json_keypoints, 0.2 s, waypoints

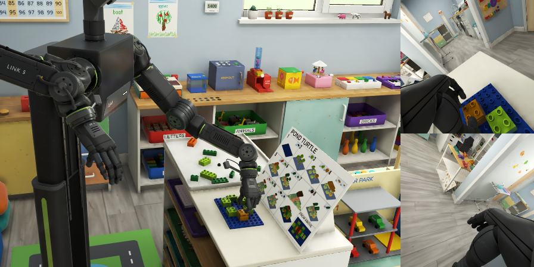R 278 -442 421, -1 0 -100, 92 -39 -1, 81, tips 13 -10 103, 18 89 104, 3 90 105, -11 90 102, -24 88 86. L 558 78 43, -13 -9 -99, -49 87 -1, 22, tips 14 -15 90, 14 -63 91, 5 -36 62, -9 -34 55, -18 -32 49. Base. Camera 675 -1260 910, -19 90 -40, 97 23 5
{"right": {"points": [278.5, -442.5, 540.8, 231.4, -422.9, 421.1, 324.1, -462.0, 420.5], "thumb": [12.6, -10.4, 103.3], "index": [17.7, 89.0, 104.3], "middle": [3.3, 89.6, 105.3], "ring": [-10.5, 89.9, 102.2], "little": [-23.6, 87.9, 85.7]}, "left": {"points": [574.5, 88.4, 161.5, 548.2, 96.1, 42.8, 568.8, 59.7, 43.3], "thumb": [13.8, -15.0, 90.4], "index": [13.7, -62.6, 91.4], "middle": [5.2, -36.3, 62.3], "ring": [-8.7, -33.9, 55.4], "little": [-18.0, -32.3, 49.3]}, "base": [0.0, 0.0, 0.000]}

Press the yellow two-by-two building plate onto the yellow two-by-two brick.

{"right": {"points": [278.3, -442.3, 540.9, 231.2, -422.8, 421.2, 323.9, -461.9, 420.6], "thumb": [12.5, -10.3, 103.3]}, "left": {"points": [577.3, 90.3, 162.6, 550.0, 92.5, 44.4, 569.6, 63.4, 44.6], "thumb": [13.8, -19.7, 90.4], "index": [13.7, -58.2, 91.4], "middle": [5.2, -36.9, 61.7], "ring": [-8.7, -33.7, 55.4], "little": [-17.5, -32.3, 48.6]}, "base": [-0.2, 0.0, 0.000]}
